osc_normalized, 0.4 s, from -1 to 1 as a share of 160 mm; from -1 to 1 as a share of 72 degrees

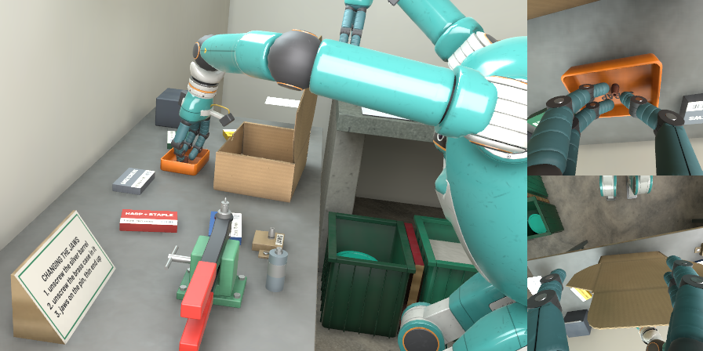R 364 -76 279, 0 0 -100, 0 100 0, 126, tips 0 -75 146, 12 74 147, -12 74 147. L 678 3 28, 22 -10 -97, 20 98 -5, 10, tips 0 15 145, 12 -16 146, -12 -8 144. Base. Camera 261 1222 480, 18 -92 -35, -97 -23 10

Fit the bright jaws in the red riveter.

[0.000, 0.000, 0.000, 0.000, 0.000, 0.000, -1.00, 0.000, 0.000, 0.000, 0.000, 0.000, 0.000, 0.000, 0.000, 0.000, -0.040, 0.044, 0.367, 0.003, 0.014, -0.010, 0.71, 0.000, 0.003, 0.006, 0.000, 0.000, 0.000, 0.000, -0.017, 0.007, 0.000, 0.000, 0.000]
